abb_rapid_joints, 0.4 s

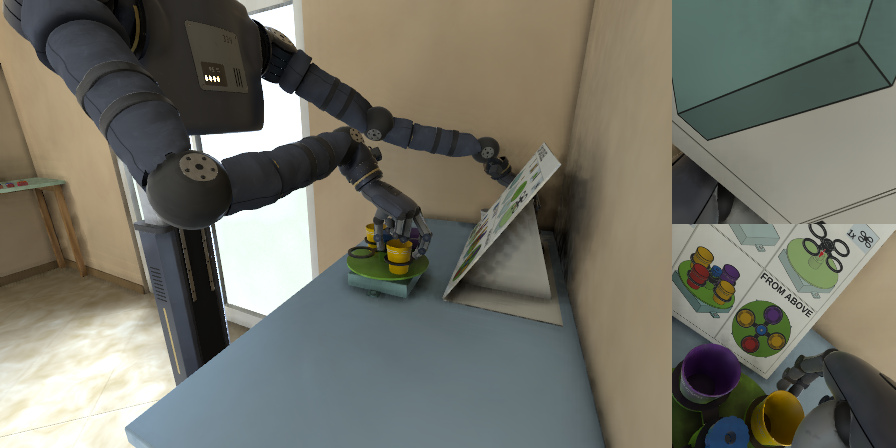R joints 43 7 -79 97 7 -92 80, 459 72 96, 0 0 -100, 100 -3 0, 59, tips 15 10 124, 24 84 125, 7 84 125, -10 41 61, -21 39 56. L joints 47 34 -25 32 35 -39 -7, 666 547 50, -3 19 -98, -98 -18 0, 33, tips 15 -24 124, 24 -73 125, 6 -72 125, -10 -40 63, -21 -39 57. Torso joints 803. Base. Camera 634 -495 336, -46 83 -30, 88 47 -4
T_ROB_R: MoveAbsJ [43.0,6.8,-78.9,97.0,7.1,-92.3,80.5], vmax, fine, tool0;
T_ROB_R: g_MoveTo 58.9;
T_ROB_R: Set_thumb [14.7,9.9,124.2];
T_ROB_R: Set_index [23.6,83.8,125.0];
T_ROB_R: Set_middle [6.7,83.8,124.9];
T_ROB_R: Set_ring [-9.8,40.5,61.3];
T_ROB_R: Set_little [-21.2,39.4,55.5];
T_ROB_L: MoveAbsJ [46.9,34.1,-24.6,31.6,35.3,-39.4,-7.3], vmax, fine, tool0;
T_ROB_L: g_MoveTo 33.1;
T_ROB_L: Set_thumb [15.2,-24.4,123.9];
T_ROB_L: Set_index [23.5,-72.9,124.9];
T_ROB_L: Set_middle [5.8,-72.0,124.8];
T_ROB_L: Set_ring [-9.8,-40.0,63.4];
T_ROB_L: Set_little [-21.0,-39.0,56.7];
Set_torso [802.8];
Set_base [0.0,0.0,0.0];

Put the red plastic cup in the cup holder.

T_ROB_R: MoveAbsJ [45.2,7.2,-75.2,102.4,10.6,-97.6,79.5], vmax, fine, tool0;
T_ROB_R: g_MoveTo 64.1;
T_ROB_R: Set_thumb [14.7,7.0,124.2];
T_ROB_R: Set_index [23.6,86.6,125.0];
T_ROB_R: Set_middle [6.7,86.6,124.9];
T_ROB_R: Set_ring [-9.9,40.4,65.6];
T_ROB_R: Set_little [-21.5,39.3,58.5];
T_ROB_L: MoveAbsJ [45.2,37.9,-24.0,42.8,34.1,-47.4,-2.9], vmax, fine, tool0;
T_ROB_L: g_MoveTo 18.1;
T_ROB_L: Set_thumb [16.0,-36.2,121.2];
T_ROB_L: Set_index [22.5,-64.7,124.2];
T_ROB_L: Set_middle [6.0,-64.9,122.9];
T_ROB_L: Set_ring [-9.7,-40.2,58.4];
T_ROB_L: Set_little [-20.7,-39.6,53.1];
